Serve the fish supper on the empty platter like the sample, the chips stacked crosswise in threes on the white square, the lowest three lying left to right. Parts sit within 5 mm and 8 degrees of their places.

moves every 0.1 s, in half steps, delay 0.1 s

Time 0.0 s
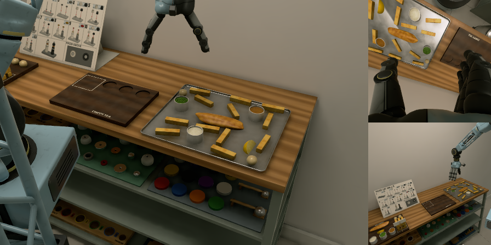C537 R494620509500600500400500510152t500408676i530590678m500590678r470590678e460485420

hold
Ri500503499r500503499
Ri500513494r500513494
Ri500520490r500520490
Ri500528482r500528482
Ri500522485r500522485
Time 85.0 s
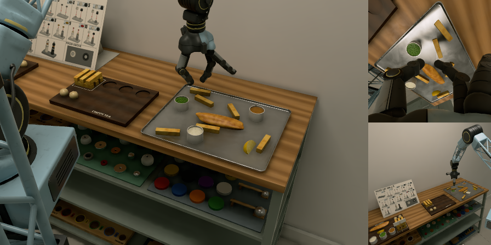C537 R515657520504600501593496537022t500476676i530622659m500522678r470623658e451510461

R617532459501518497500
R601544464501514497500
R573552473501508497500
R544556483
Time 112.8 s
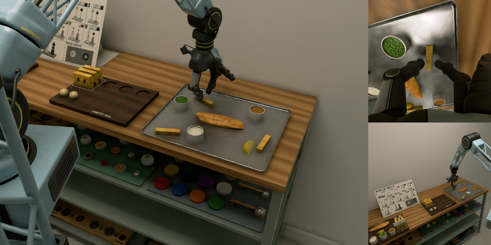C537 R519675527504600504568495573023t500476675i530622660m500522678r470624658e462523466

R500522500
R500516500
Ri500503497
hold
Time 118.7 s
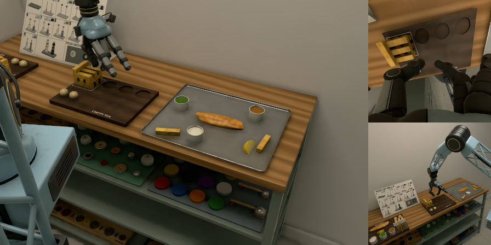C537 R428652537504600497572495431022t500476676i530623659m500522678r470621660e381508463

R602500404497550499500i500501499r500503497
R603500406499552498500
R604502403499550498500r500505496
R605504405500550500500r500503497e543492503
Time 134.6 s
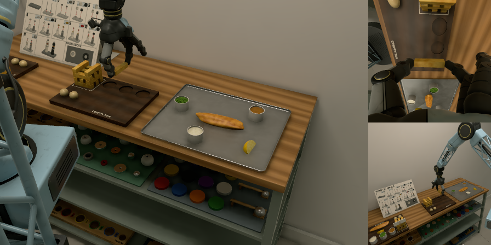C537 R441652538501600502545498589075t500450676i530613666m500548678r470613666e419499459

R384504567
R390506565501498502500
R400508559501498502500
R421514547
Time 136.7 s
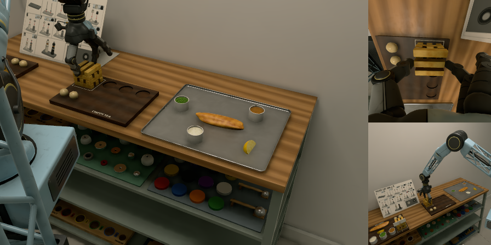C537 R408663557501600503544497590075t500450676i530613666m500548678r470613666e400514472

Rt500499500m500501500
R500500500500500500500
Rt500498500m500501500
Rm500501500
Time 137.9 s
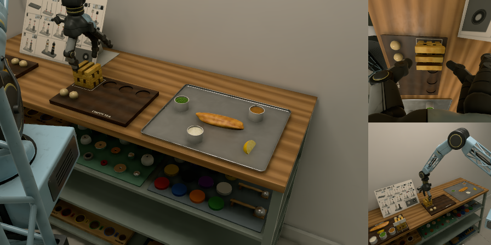C537 R408657557501600503544497590085t500445676i530622659m500553678r470622659e400511470

Ri500502498
R505492497t500504500i500501499m500497500r500501499
R516480495t500507500m500493500
R543474486t500510500m500490500
R579480474t500501500m500499500
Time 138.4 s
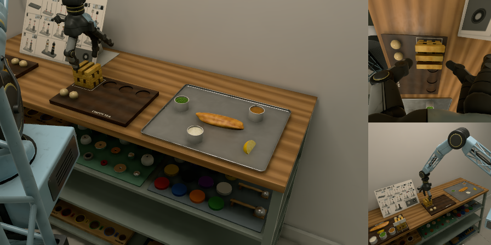C537 R409656557501600503544497590080t500447676i530624657m500551678r470624657e401510469

R609490462t500503500i500496503m500496500r500497503
R624494456i500500499m500498500r500501500
R631494455t500505500i500501499m500495500
R632496456t500505500m500495500r500501499
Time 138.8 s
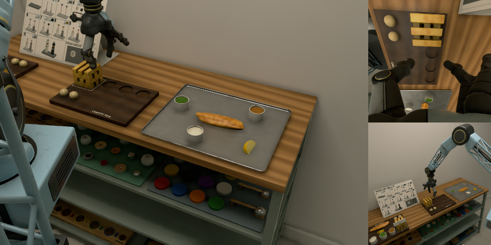C537 R428653550501600503544497590071t500451676i530622659m500545678r470624658e411505465

R632498456t500505500
R631500455i500498502m500495499r500499500
R631500452t500501500i500500501m500499500r500501499
R631500455t500501500r500503497
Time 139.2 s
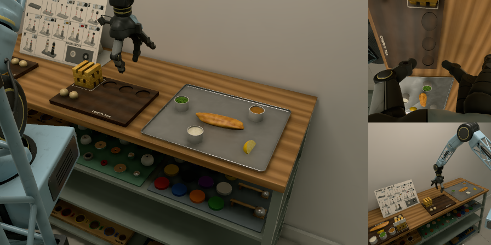C537 R454652541501600503544497590061t500456676i530625657m500541678r470623659e425502462

R631498455
R632500456
R632500456
R631500455i500501499
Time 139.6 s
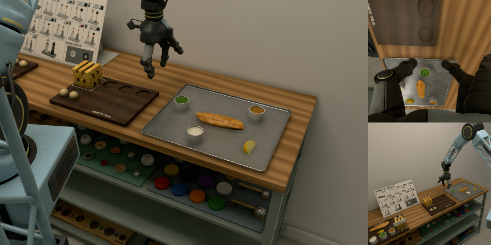C537 R481652532501600503544497590060t500457676i530624658m500540678r470622660e440502458

R629500453
R631500455e564516484
R632502456
R631504455i500502498
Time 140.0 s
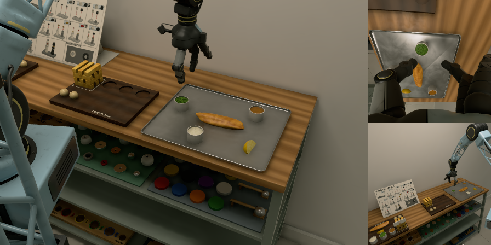C537 R507652523501600503544497590060t500457676i530623658m500540678r470622659e454505454

R629506453502498499500
R631510455
R629516456
R629524456
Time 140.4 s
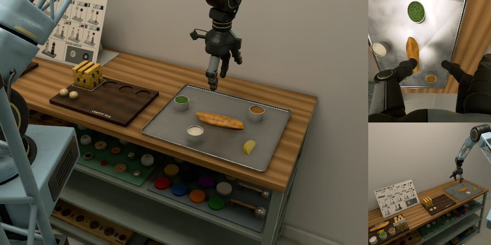C537 R533653514501600503543497590060t500457676i530623659m500540678r470622659e469510451

R621532458
R606544461
R578554473
R545558485
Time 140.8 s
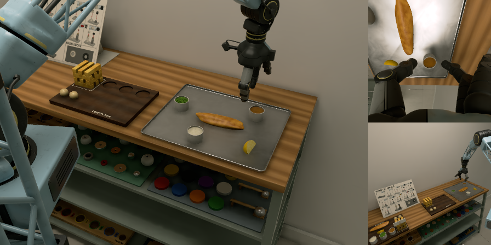C537 R557660506501600503543497590060t500457676i530623659m500540678r470622659e484520448

R518546495
R504524499
hold
hold
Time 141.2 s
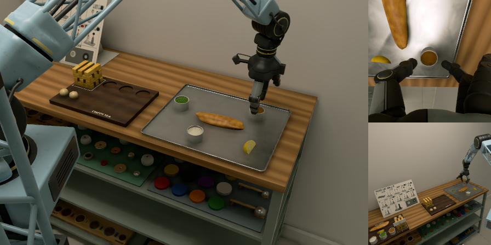C537 R564669504501600503543496590060t500457676i530623659m500540678r470622659e490528448

hold
hold
hold
R497516499
R497534499
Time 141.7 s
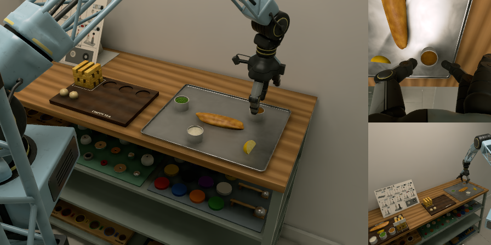C537 R564669504501600503543496590060t500457676i530623659m500540678r470622659e490528448

R497544499
R500538500
R500526500
R500518500
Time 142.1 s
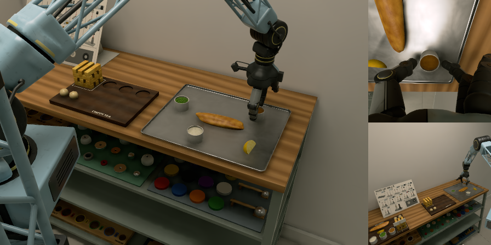C537 R564676504501600503543496590060t500457676i530623659m500540678r470622659e492532450

hold
hold
hold
hold
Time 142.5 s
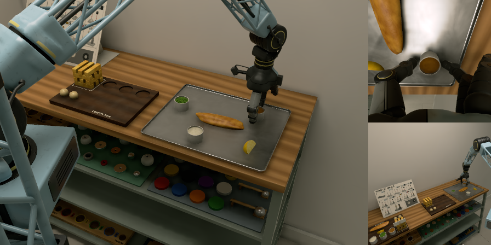C537 R564678504501600503543496590060t500457676i530623659m500540678r470622659e492533450

hold
Rt500504500i500502498m500496500r500503497
Rt500505500m500495500
Rt500505500m500495500
Rt500505500m500494500r500503497
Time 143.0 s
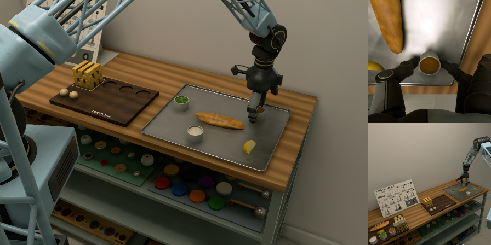C537 R564678504501600503543496590054t500460676i530622659m500537678r470622660e492533450

Rt500505500m500494500
Rt500505500m500499500
Rt500503499i500502498m500496499r500503497
Rt500505499i500498501m500492498r500499500
R498490501i500495504m500491498r500496503
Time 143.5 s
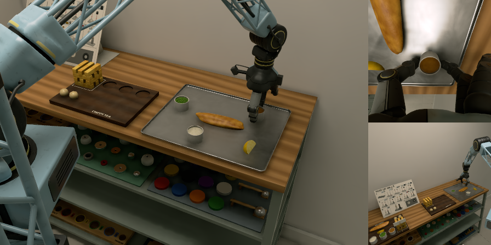C537 R564678504501600503543496590049t500463676i530621660m500535679r470620661e492533450

R496470501t500505499i500494505m500490498r500495504
R477450508i500496503r500496503
R446440519i500498502
R412444534i500498501r500499500
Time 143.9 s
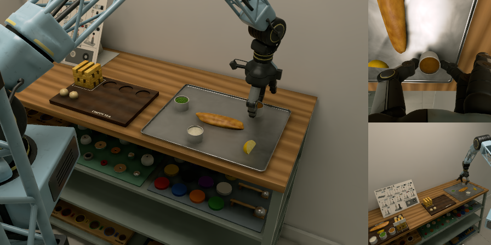C537 R561672505502600504543496590047t500463676i530613667m500534678r470611668e490529450

R391456541
R378470544
R375480546
R375486546
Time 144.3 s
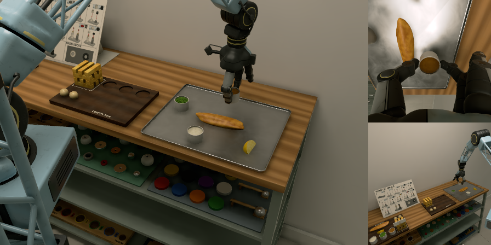C537 R539664513502600504543496590047t500463676i530607671m500534678r470606672e477518452

R375490547
R374494545
R375494547
R374496545498500501500
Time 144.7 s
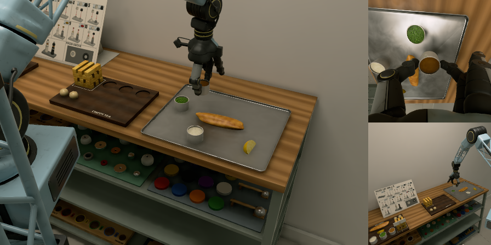C537 R514662522502600504544496590047t500463676i530606671m500534678r470605672e462511457

R374498545e421488528
R375500547
R373500548
R375500547
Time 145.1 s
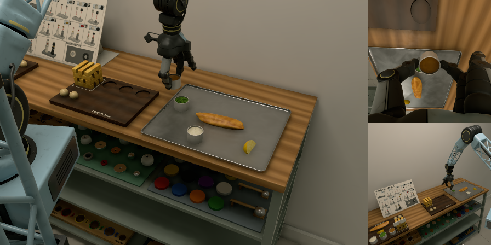C537 R489662531502600503544497590047t500463676i530606671m500534678r470605672e447509462

R374500545
R374502545
R375504547
R375506547
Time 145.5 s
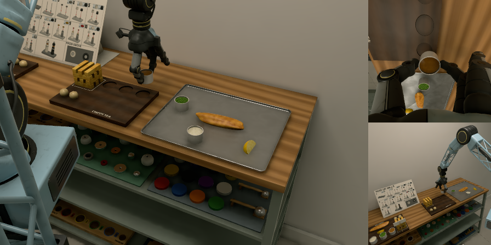C537 R463662540502600503544497590047t500463676i530606671m500534678r470605672e432508466

R374508545
R380510543
R394516539
R417524531
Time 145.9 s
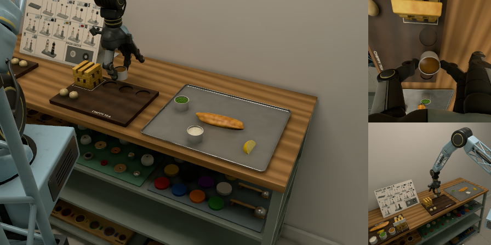C537 R439664549502600503544497590047t500463676i530606671m500534678r470605672e417511470

R446532519
R472528512
R491516504
hold
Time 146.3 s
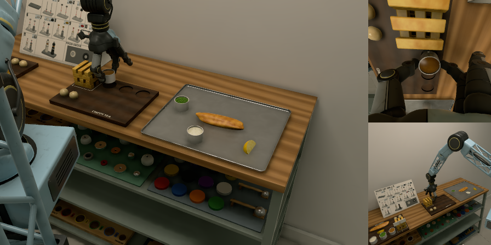C537 R429670553502600503544497590047t500463676i530606671m500534678r470605672e410516474

hold
hold
R500510500
R498520501
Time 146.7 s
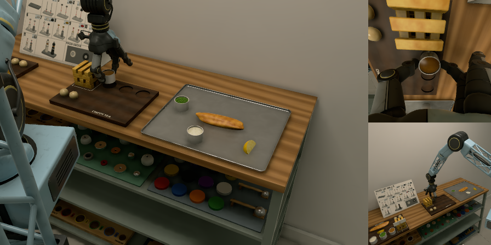C537 R429670553501600503544497590047t500463676i530606671m500534678r470605672e411516474

R498526501
R500522500
R502516499
R500510500
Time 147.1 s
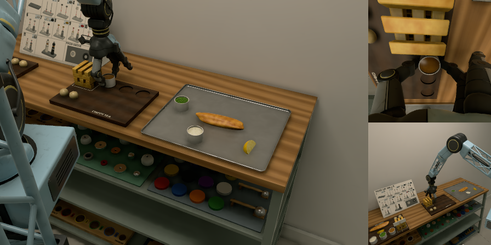C537 R429675553501600503544497590047t500463676i530606671m500534678r470605672e411519476

hold
R498502501
hold
hold
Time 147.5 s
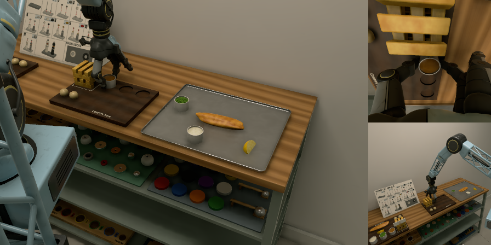C537 R429676553501600503544497590047t500463676i530606671m500534678r470605672e411520477

Rt500503499i500502498m500496499r500503498
R498498501t500501500i500501500m500500501r500501500
Rt500499500m500501500
R498500501t500499500
R500502500t500498500m500500499
R502498499t500498500i500500501m500501500
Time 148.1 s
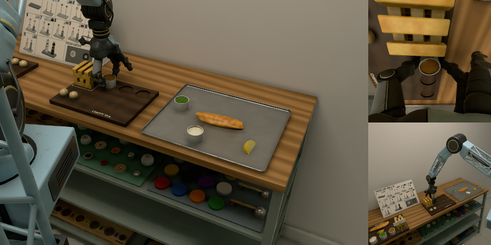C537 R429675553501600503544497590050t500462676i530606671m500535679r470605672e411520477

R502480496t500494500i500501500m500506500r500501500
R507460493t500495500i500509493r500510493
R526444474500494500500t500497500i500509494r500511492
R549442451500488500500i500515489m500502500r500508494
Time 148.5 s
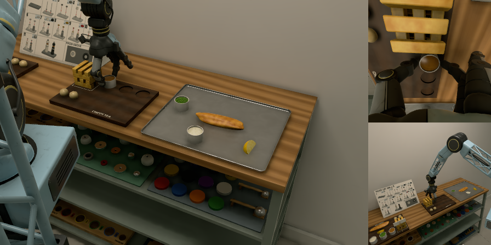C537 R429672553501600503544497590058t500458676i530605672m500539679r470608670e411517475

R574450430500480500500i500511492r500512490
R586462417500474500500i500506495
R592478411498470501500i500506495
R594484409498466501500i500506494r500509492
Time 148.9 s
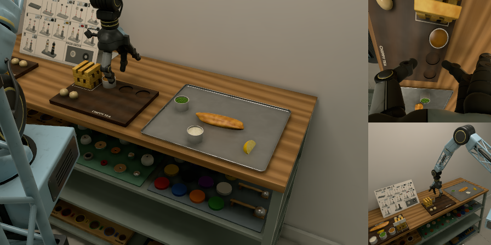C537 R444661538501600504529496596060t500457676i530618663m500541678r470618663e424503463

R595490408498462501500
R595492408500460500500r500505496
R594496407499460498500i500505496r500505496
R594498410499458498500i500505496r500503497
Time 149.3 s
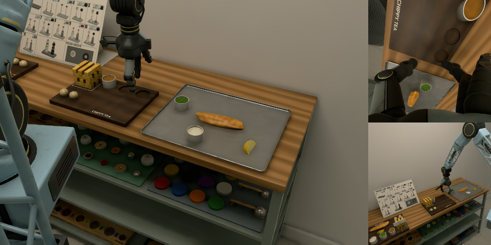C537 R460660522500600504506496600060t500457676i530620661m500541678r470622659e436498454

R593500408498458501500r500501499
R595502408498458501500i500503497r500501499
R596504406498460501500
R594506410500462500500
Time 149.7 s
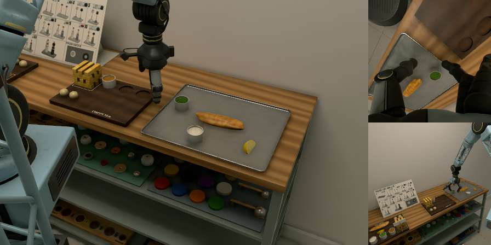C537 R479660504499600504477496597060t500457676i530624658m500541678r470623659e452495443

R594508409500466500500
R592510411500468500500
R584518416497474499500
R572524428497480499500
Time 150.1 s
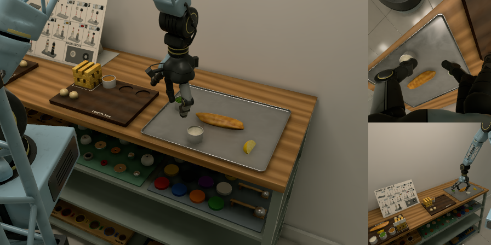C537 R498661486498600504453496588060t500457676i530625657m500541678r470623659e468494430

R551534450500488500500
R532538469500494500500
R513526487
hold
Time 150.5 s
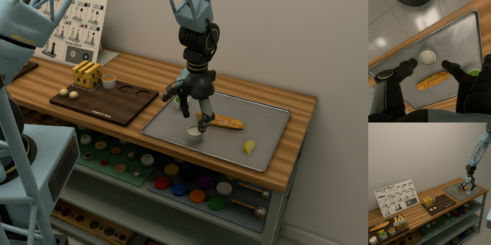C537 R509667474497600503444496583060t500457676i530625657m500541678r470623659e478498425

R500500500
hold
R500500500
R499508503
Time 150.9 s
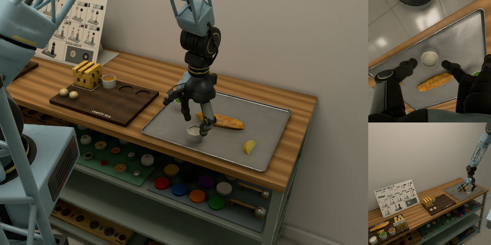C537 R510669474498600503444496583060t500457676i530625657m500541678r470623659e479499426

R501524502
R501540502
R501542502
R500532500
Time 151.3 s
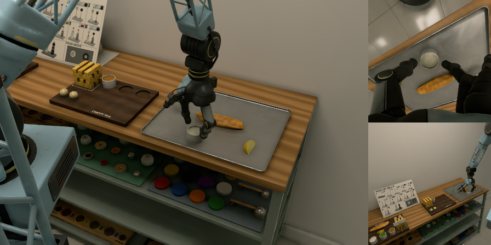C537 R510673474498600503444496583060t500457676i530625657m500541678r470623659e481502428

R500522500
R500512500
hold
hold
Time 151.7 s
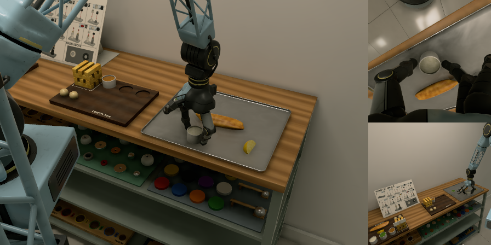C537 R510678474498600503444496583060t500457676i530625657m500541678r470623659e483505431

hold
Rt500504500m500496500
Rt500505500m500494500
Rt500505500
Rt500506500m500494500
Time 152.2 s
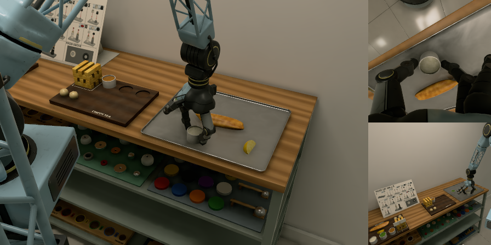C537 R510678474498600503444496583054t500460676i530625657m500537679r470623659e483505431

Rt500506500m500494500
Rt500502500m500499500
Rt500503499i500498502m500495498r500501499
Rt500505498i500493506m500491497r500497503
R498488501r500493506
R497468502t500506499i500492506m500491498r500492506
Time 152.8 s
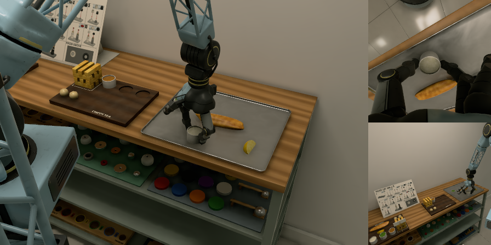C537 R510678474498600503444496583047t500463676i530623658m500534678r470622659e483505431

R486446519500502500500i500492506r500492506
R467432544500506500500i500492506
R445436572500512500500i500492505r500493505e428466526
R427452593500520500500i500492505r500493504e421478547
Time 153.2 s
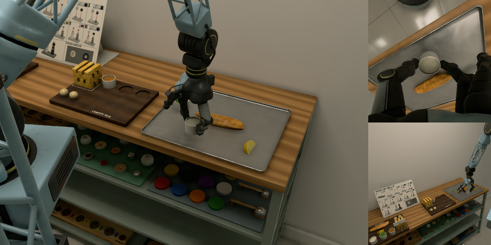C537 R507669478498600503446496584047t500463676i530613666m500534678r470613666e477499429

R419472606500526500500i500492505e425494561
R415486611500530500500i500492505r500496502
R417492610500532500500r500495503
R414498609500532500500r500494503
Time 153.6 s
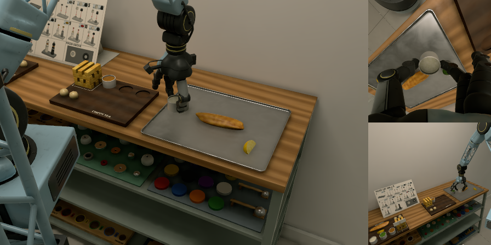C537 R492662498499600503461496592047t500463676i530604672m500534678r470606671e462497440

R415502611500530500500
R417506610500528500500
R421510605502524499500
R427518593502520499500
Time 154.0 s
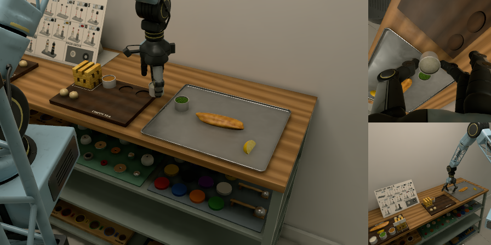C537 R475662520499600503481497598047t500463676i530601674m500534678r470600674e448501454

R443528573502514499500
R464536548500508500500
R481534522
R496518508503500501500
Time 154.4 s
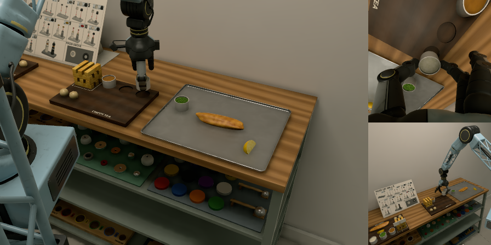C537 R463668536500600503492497600047t500463676i530601674m500534678r470600674e439509465

R498502501503500501500
hold
hold
R502512499
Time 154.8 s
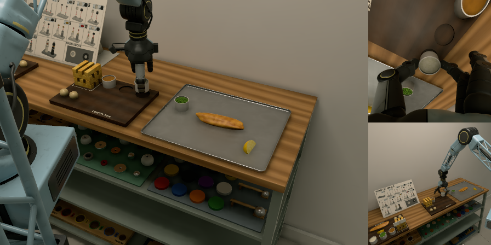C537 R462670537500600503493497600047t500463676i530601674m500534678r470600674e440511466

R503522501
R503526501
R501522502
R499516498
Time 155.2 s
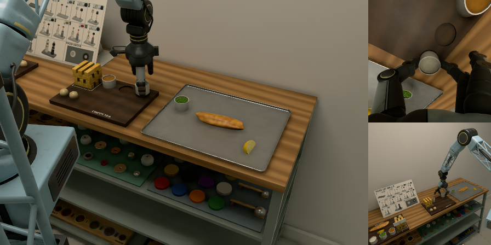C537 R463673537500600503493497600047t500463676i530601674m500534678r470600674e440513468

R499510498
hold
hold
R500500500
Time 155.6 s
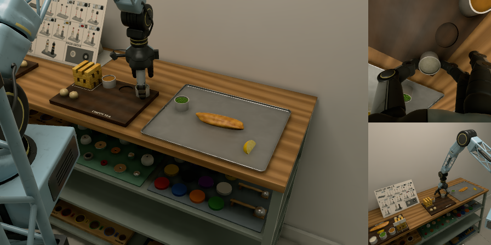C537 R463676537500600504493496600047t500463676i530601674m500534678r470600674e441514469

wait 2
Rt500503499m500496499
R500498500t500499500m500499500
Rm500501500
R500500500t500499500
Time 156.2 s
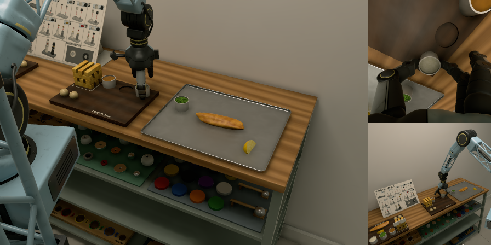C537 R463676537500600504493496600049t500463676i530601674m500535678r470600674e441514469

Rt500499500m500501500
R500496500t500499500m500501500
R500476500t500494500i500502499m500505500r500502499
R499452498t500495500i500512492r500513493
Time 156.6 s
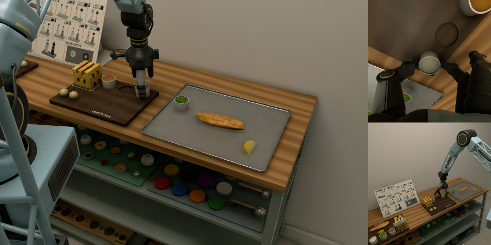C537 R463675537500600504493496600052t500461676i530601674m500536678r470600674e441514468

R499428498t500496500i500516490r500516490
R500422500i500516489r500516489
R501446502i500513490r500513490
R500478500i500509493r500510492
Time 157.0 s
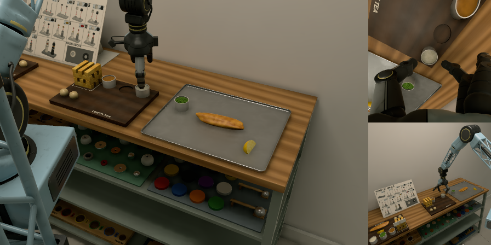C537 R463662537500600504493496600059t500457676i530616664m500540678r470616664e439507463

Ri500506495
hold
Ri500501499
Rt500497501i500499501m500503501r500499501
